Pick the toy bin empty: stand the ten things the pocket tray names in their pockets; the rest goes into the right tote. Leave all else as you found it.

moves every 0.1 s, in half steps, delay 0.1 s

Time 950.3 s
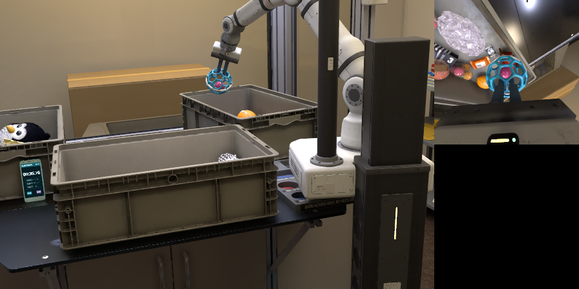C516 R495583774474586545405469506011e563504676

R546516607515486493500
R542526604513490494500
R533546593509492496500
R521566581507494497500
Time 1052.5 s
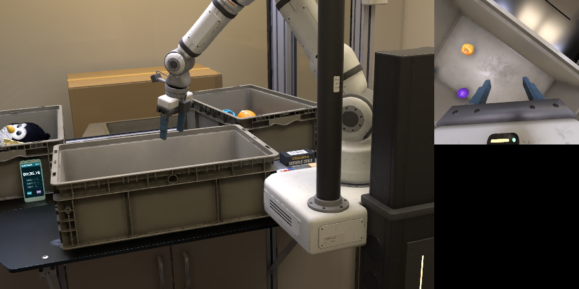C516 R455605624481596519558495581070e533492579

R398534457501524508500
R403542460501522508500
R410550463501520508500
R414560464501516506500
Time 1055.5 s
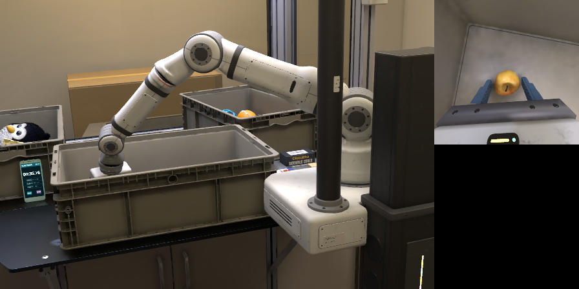C516 R409653608482594528584500554061e490538576

R502500500500500500460
R500500500500500500490
R500500500500500500490
R500500500500500500490
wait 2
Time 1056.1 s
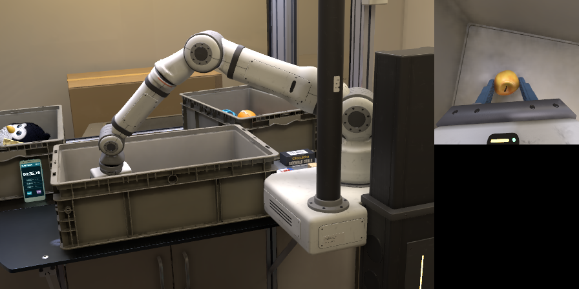C516 R409653608481594528584500554053e490538576

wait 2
R502478498
R506454497
R510432497
R516424500
R529416504500500498500
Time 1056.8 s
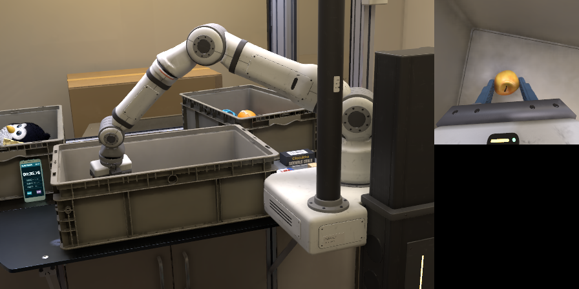C516 R410645608481594528584501554053e493532575

R544410508
R556406512500498498500
R565406515497498496500
R571408516
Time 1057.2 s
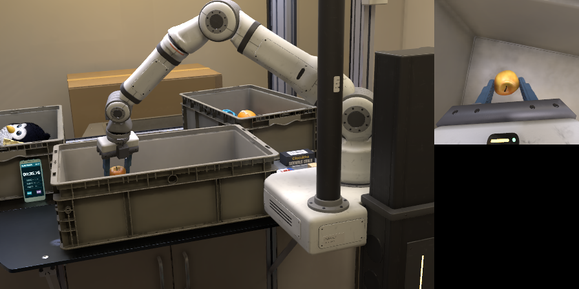C516 R418628609482594528584500555053e502517575

R575412517497500496500
R584422518497498496500
R592432521495496495500
R601448523495496495500
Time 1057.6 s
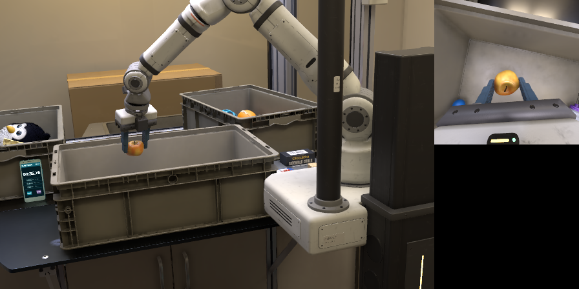C516 R433610613483595526583500555053e517501575

R607460524495496493500
R613476524495496493500
R615488525493496493500
R615496525493494491500
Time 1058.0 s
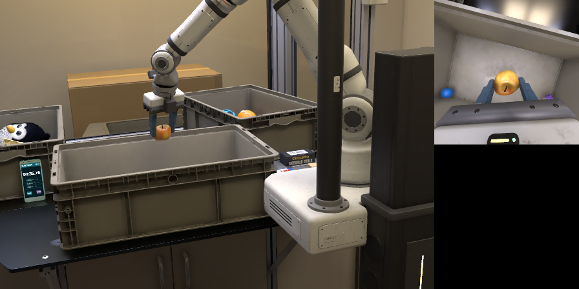C516 R454601618486596522581499558053e533490575

R615498525493494491500
R615500525493494491500
R615500525493496493500
R615500525493496493500
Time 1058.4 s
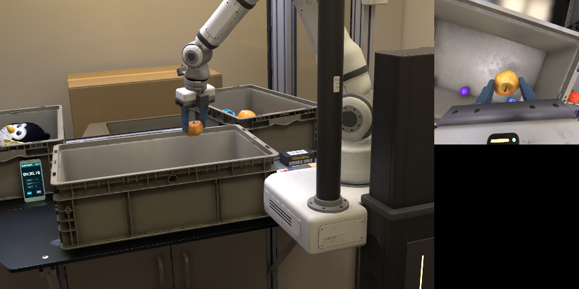C516 R478600623490598517579498562053e547484575

R615500525493494493500
R615500525493494491500
R615500525493494491500
R615500525493494493500
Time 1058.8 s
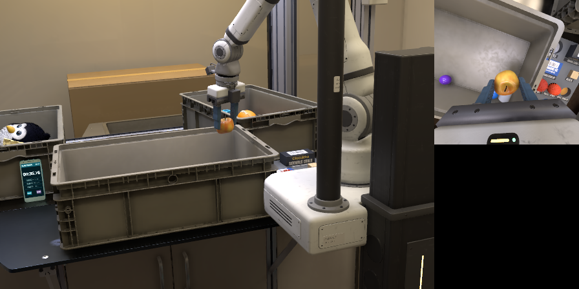C516 R501600628493599511576498565053e558481575

R617500525493494493500
R617500525493494493500
R615500525493496493500
R615502525493496491500
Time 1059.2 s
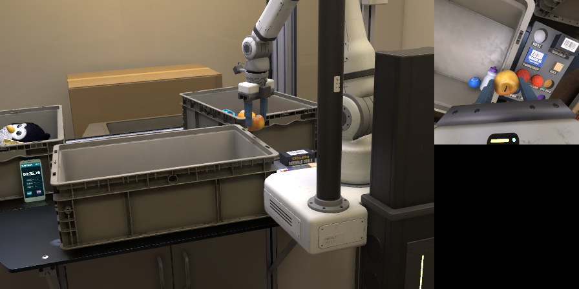C516 R525600634497600506573498568053e567479574

R613504527493494491500
R613512527493494493500
R611524526493494495500
R607538524495496495500
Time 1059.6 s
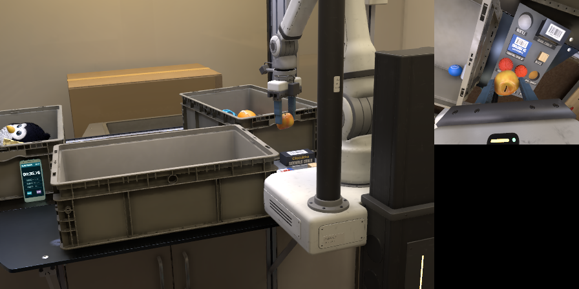C516 R548602639501600500571499571053e572479575

R601552525495496495500
R593564525497498494500
R586572523497498496500
R580578520497498496500
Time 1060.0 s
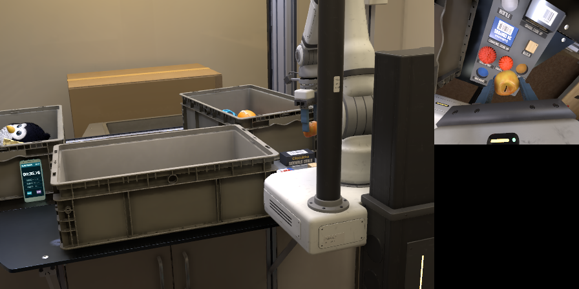C516 R569611644503600496569500573053e576481586

R571584518
R553590514
R534594509
R517594504
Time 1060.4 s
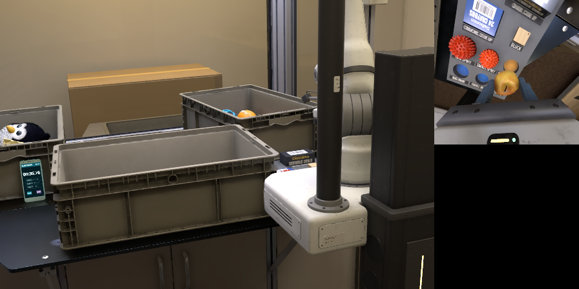C516 R583628647504600495568501573053e581489603

R506590501
R502574500
R500554500
R500528500
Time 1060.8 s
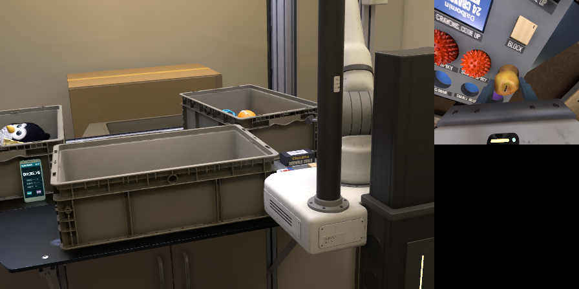C516 R585646647505600495568500573053e582499619

R500510500
hold
R500500500
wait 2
R500508502
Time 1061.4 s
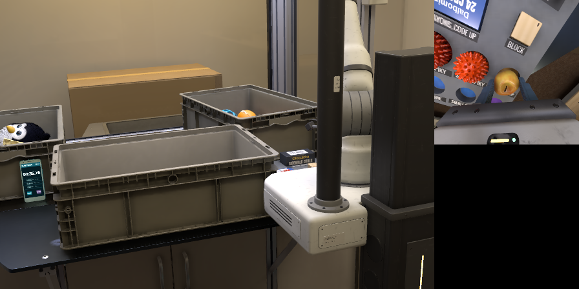C516 R585650647505600495568500573053e582502622

R503514504500500500514
R503512504
hold
hold
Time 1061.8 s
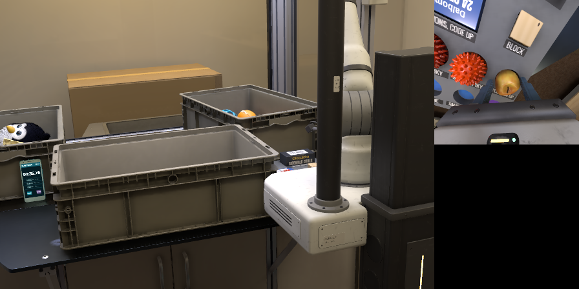C516 R586652648505600495568500573064e582504624

R500496500
R498474500
R498448498
R491424495
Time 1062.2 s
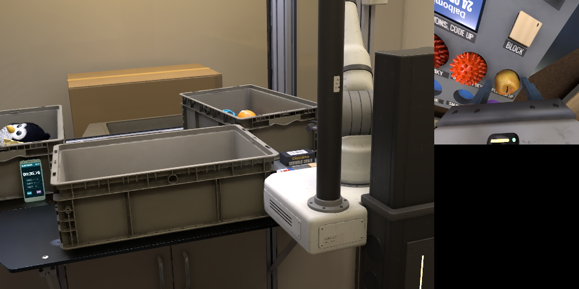C516 R586650648505600495568500573067e582503622

R484414490
R470410486498502500500
R454410479496506501500
R439410473496506501500
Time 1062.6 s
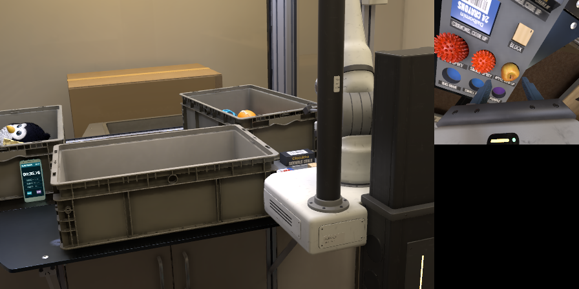C516 R582634646505600495568500573067e580491608

R430412468496508503500
R422418465496510503500
R418426464496512503490
R409440461494514503500
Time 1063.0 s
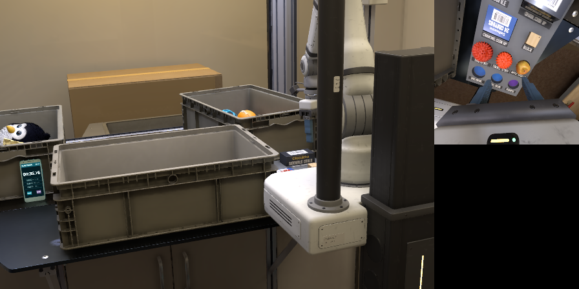C516 R569616640504600493572502569067e575482589

R403450458493518505500
R396466457491522505500
R392480453491526505500
R390492452488528504500
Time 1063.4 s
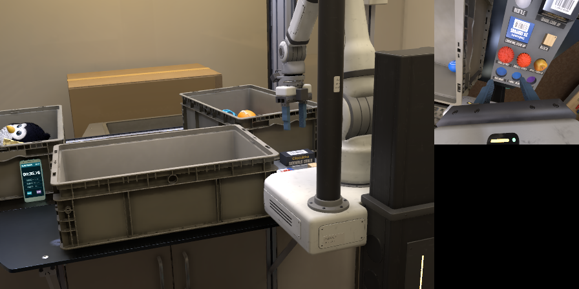C516 R549605632501599489580506560057e572479577

R390498452488528504500
R390500452488528504500
R390500452486528504500
R390500452486528504500
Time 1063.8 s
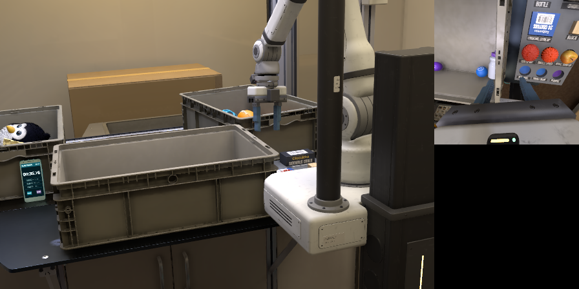C516 R527604621496598482590511543057e566480577

R388502452486528504500
R388502452486528502500
R388500452486528502500
R388500452486528500500
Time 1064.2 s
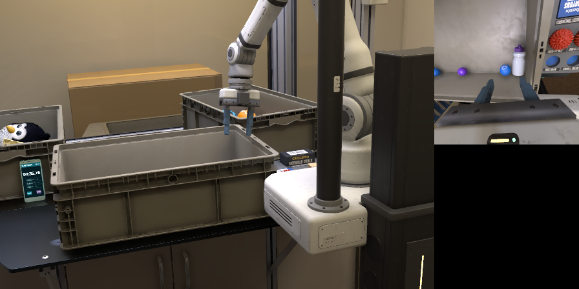C516 R505604611491596475596515523057e557482578

R388500452486526500500
R388502452486526500500
R388500452486528500500
R388500452486528500500
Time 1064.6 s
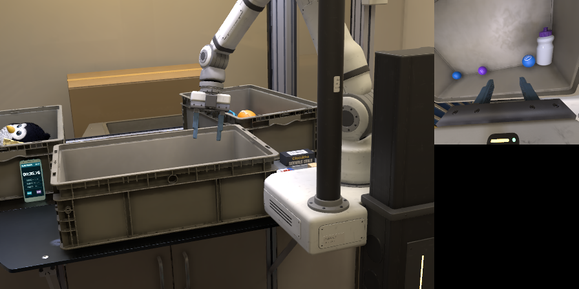C516 R482603601487594468599516504057e547485579

R388500452486526498500
R388502452484526498500
R388504452484526498500
R390510454486524498500
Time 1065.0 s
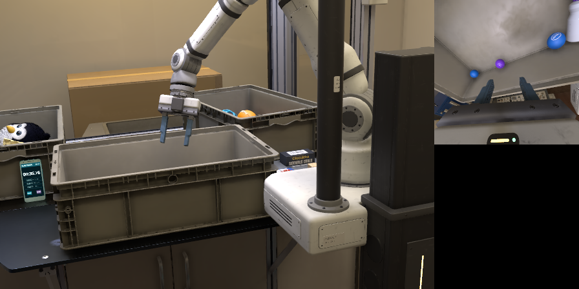C516 R460603591482590461598513485057e535491579

R390518454486524498500
R392528455485522496500
R396536457487520496500
R401546460488518498500
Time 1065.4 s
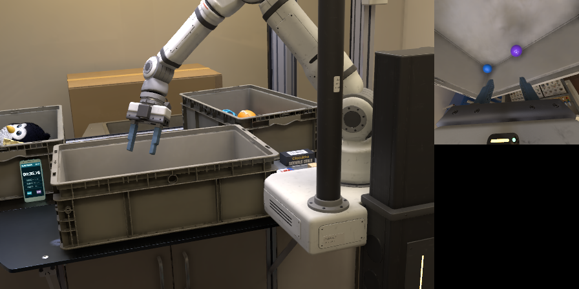C516 R438606581478587455594508468057e521499579

R405554460490516500500
R412562465492514499500
R418568466492512499500
R425572469494510499500
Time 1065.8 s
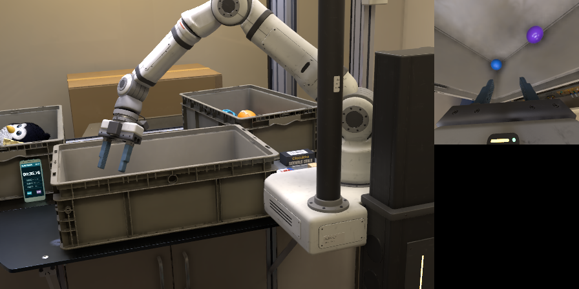C516 R419616572475584452591503458057e507512578

R431574472494508499500
R444564478496506499500
R459550486
R479528493
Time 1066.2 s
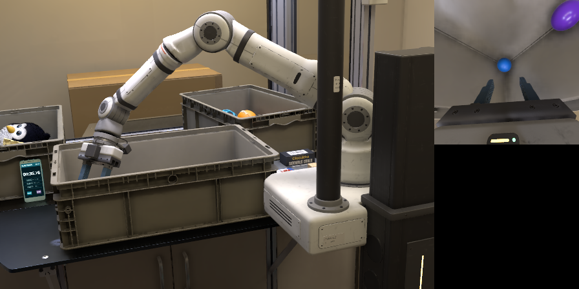C516 R406629566474582449588499453057e496527577

R491512497500502502500
hold
hold
R500524498
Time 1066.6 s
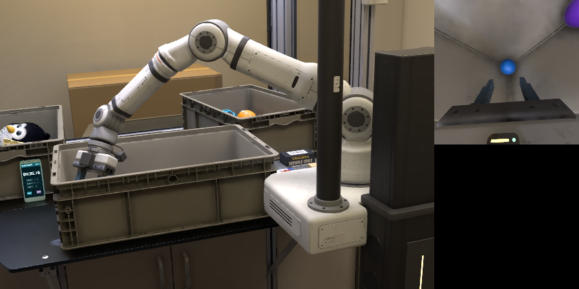C516 R403633565473582450588500452057e493531577

R499546494
R498562486
R493562483
R493558481
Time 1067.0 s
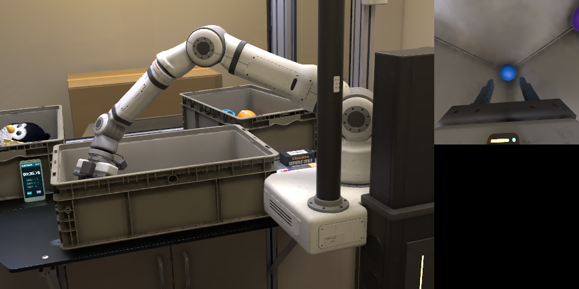C516 R402640564473582450588500452057e491535577

R491550481
R491540481
R491532481
R494518487
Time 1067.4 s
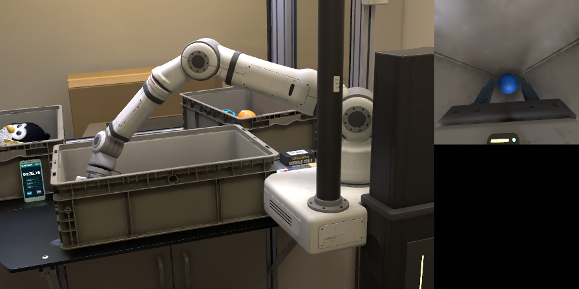C516 R401651560473582450588500452057e488543575

hold
R498502498500500500494
hold
hold
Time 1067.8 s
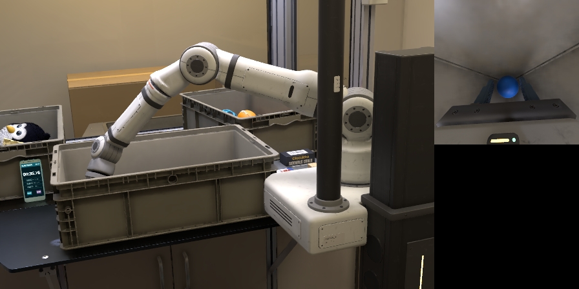C516 R400653558472582450588500452054e487545574

R498500502500500500494
hold
R500498500
R502498500500500500494
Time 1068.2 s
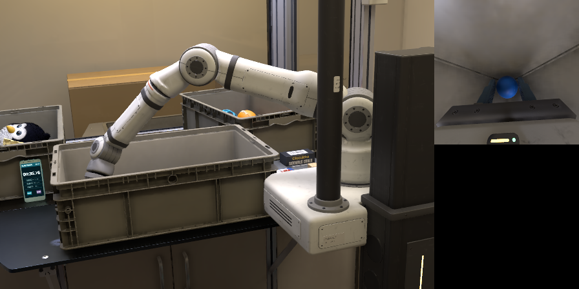C516 R400653558473582450588500452048e487546574

hold
hold
R500498500500500500504
hold
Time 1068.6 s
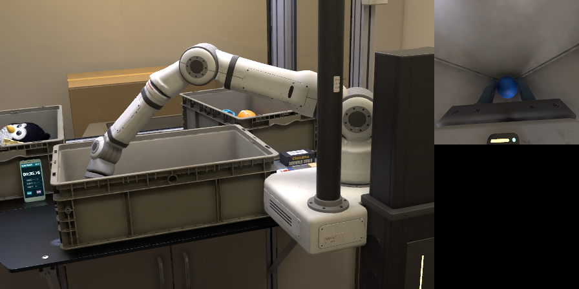C516 R400653558473582450588500452047e487545574

hold
R500500500
R503490504
R506470511
R511450521
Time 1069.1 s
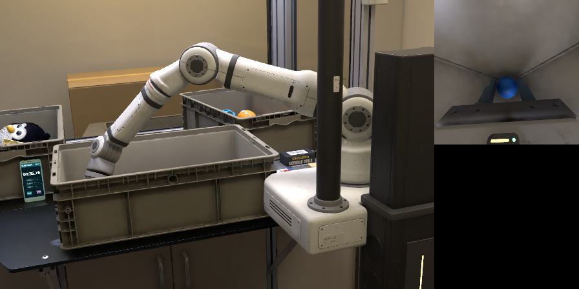C516 R400652559473582450588500452046e487545574

R518440524
R526432522
R534422523
R544414524
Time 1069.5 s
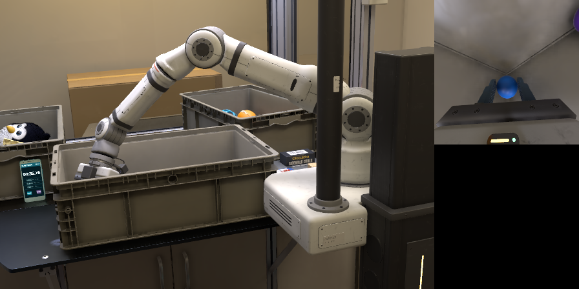C516 R404639563472582450588500452046e491535576

R556408522502500498500
R564406521
R568406522502500498500
R572414524502500498500
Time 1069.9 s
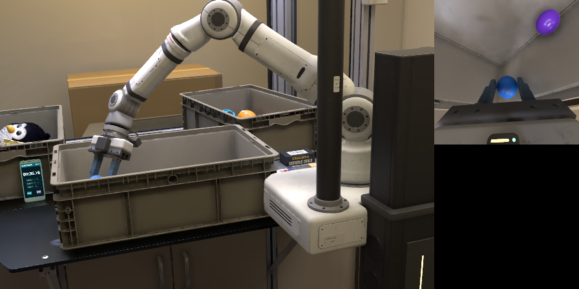C516 R415621568473583451588500452046e502518577

R579422527
R589432529503498495500
R598444532505498495500
R602460533505500495500
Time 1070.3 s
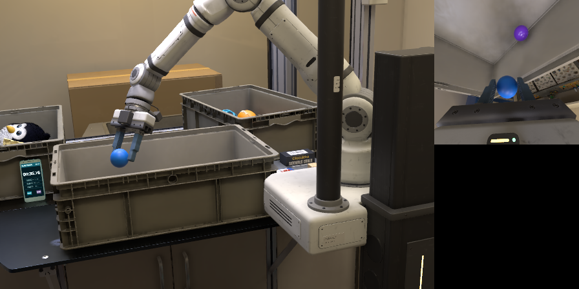C516 R432605574474584452588500452046e517502577

R606474535505500495500
R611486538505498495500
R611496538507498495500
R613500538507500495500
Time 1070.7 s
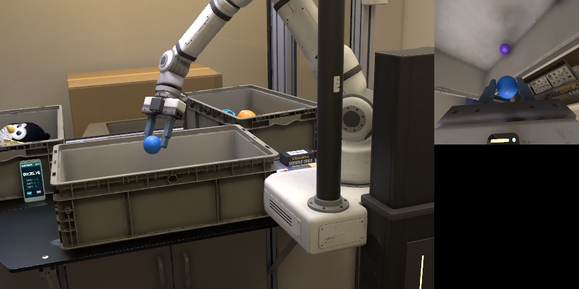C516 R454600582476586455588500452046e532492577

R613502538507500495500
R613500538507500493500
R611502538507498493500
R611502538507498495500
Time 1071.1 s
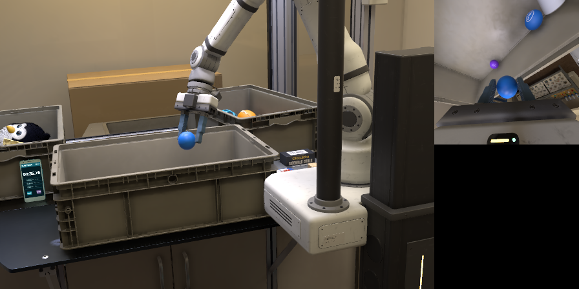C516 R476600589478589460588499452046e545485576

R611502538507500495500
R613500540507500495500
R613500538507500493500
R611500538507500493500
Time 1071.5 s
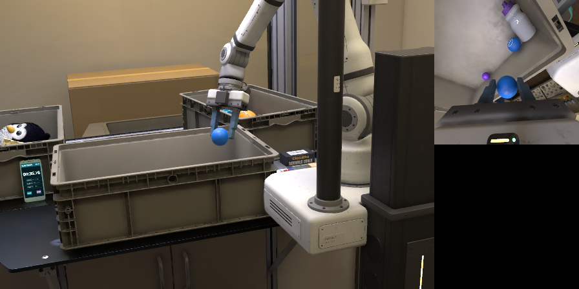C516 R499600597481591464588500452046e558481574

R611500538507498495500
R611502540507498495500
R613502540507500493500
R611502538507500493500
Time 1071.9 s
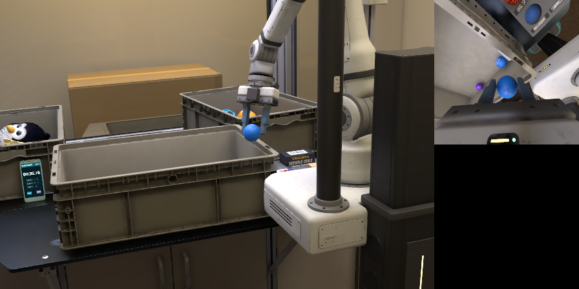C516 R521600605483593468588499452046e568478571

R611506538507500495500
R611516538507498495500
R607528539505500495500
R602542535505500493500
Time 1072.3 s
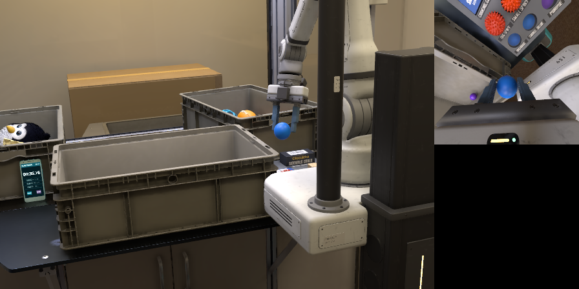C516 R544602613486595473588499452046e574478569

R596554534
R590564531503498495500
R583574530
R575580525504500497500
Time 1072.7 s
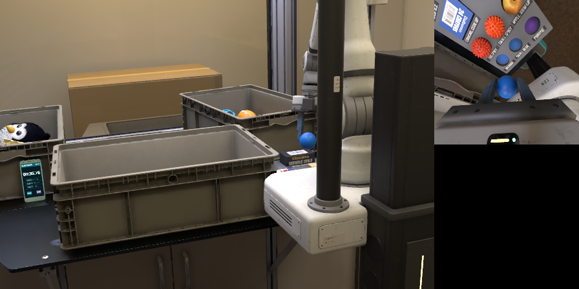C516 R563614619488596475588498452046e576480580

R566586522504500497500
R549590515
R527594506
R508592501
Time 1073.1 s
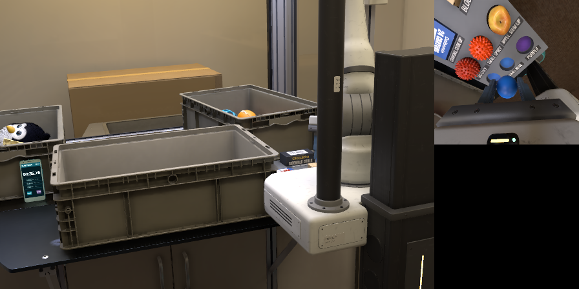C516 R575631623489596476588498452046e581487600

R501586496
R499572496
R500556498
R500536500
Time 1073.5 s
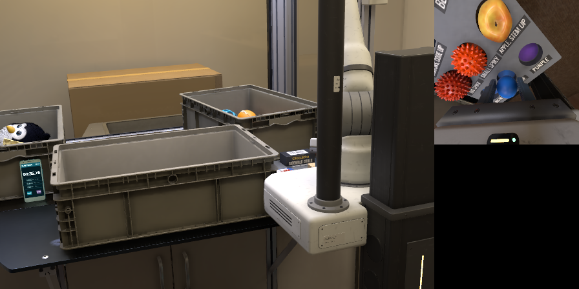C516 R575648622489596476588498452046e582498618

R500516500
hold
hold
R500500500500500500517
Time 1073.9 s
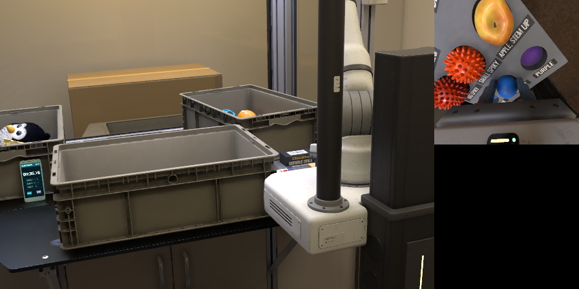C516 R575651622489597476588498452046e582502622

R500500500
hold
hold
R500496500
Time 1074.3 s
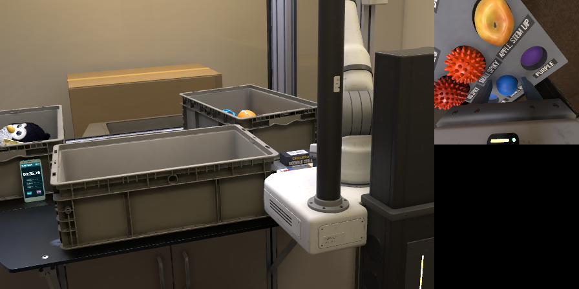C516 R575651622489597476588498452063e582502622

R500474502
R501450504
R496428503
R486416500500498500500
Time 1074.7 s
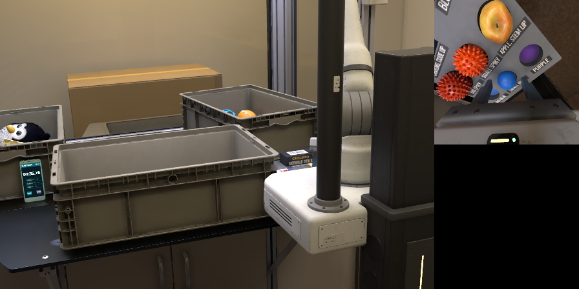C516 R575645623489597476588498452063e581498617

R467410493498496500500
R451410485498494498500
R438414479498494498500
R430416476496494499500
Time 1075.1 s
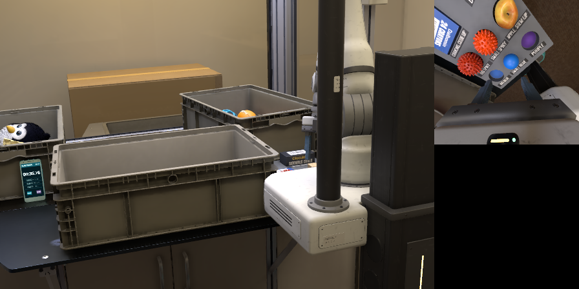C516 R568626621491597476589497455063e578486599

R423422473494492501500
R419428474494488501503
R411440471494484499500
R404452468492482499500
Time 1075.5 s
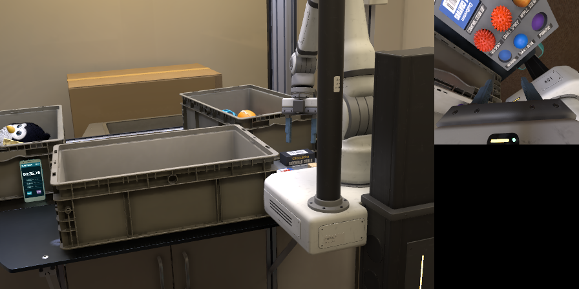C516 R552611616493596472592495461066e573480580

R398466465490480500500
R396478465488478500500
R393490463488476500500
R391498464486474500500
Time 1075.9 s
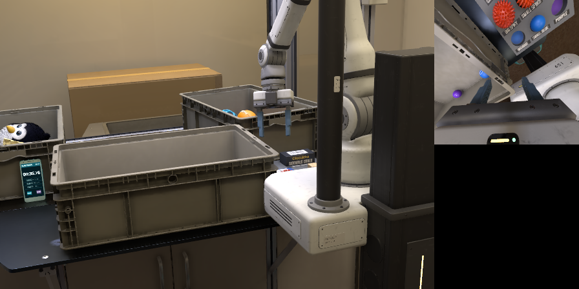C516 R532604608500594466597491475066e567479576

R391500462486474502500
R391500462484474502500
R391498462484474502500
R391500462484476502500
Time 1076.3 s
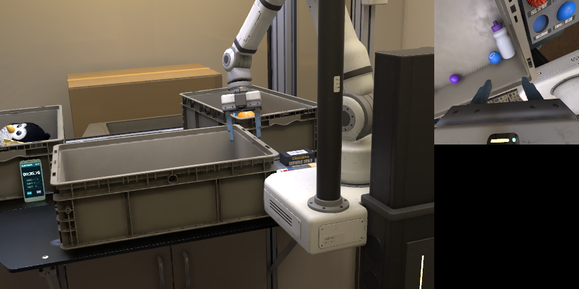C516 R510604600507590458599490495066e555483580

R391502462484476502500
R393506461484476504500
R393512463484478504500
R393518463484480504500
